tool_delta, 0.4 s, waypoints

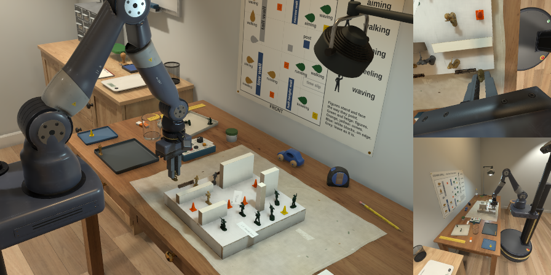R -90 751 1227, -1 100 -1, -70 -1 -71, 14. Base. Camera 861, 1 45 89, 100 -2 0

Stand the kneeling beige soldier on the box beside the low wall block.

R518500532501500519499 B500500500
